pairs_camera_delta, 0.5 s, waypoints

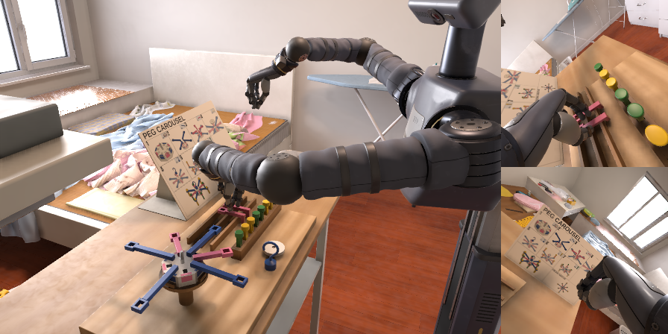R 16 -203 1269, -13 88 45, -93 -27 26, 0, tips 14 39 123, 21 48 125, 4 50 125, -12 51 122, -28 53 109. L -52 110 1131, 0 91 42, -42 38 -82, 16, tips 15 -31 124, 24 -62 125, 7 -62 126, -10 -40 66, -22 -39 60. Base. Camera 1486, 0 -91 -41

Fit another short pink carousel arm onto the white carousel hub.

R: position x=+0 y=+0 z=+0 thumb thumb_x=+1 thumb_y=+4 thumb_z=-1 index index_x=+1 index_y=+3 index_z=+0 middle middle_x=+0 middle_y=+0 middle_z=+0 ring ring_x=+0 ring_y=+1 ring_z=+0 little little_x=+0 little_y=+0 little_z=+0 | L: position x=+0 y=+19 z=+9 rotation rx=+0.0 ry=+0.0 rz=-0.1 thumb thumb_x=+0 thumb_y=+1 thumb_z=+0 index index_x=+0 index_y=+0 index_z=+0 middle middle_x=+0 middle_y=+1 middle_z=+0 ring ring_x=+0 ring_y=+0 ring_z=+0 little little_x=+0 little_y=+0 little_z=+0 | base forward=+0 left=+0 turn_left=+0.0
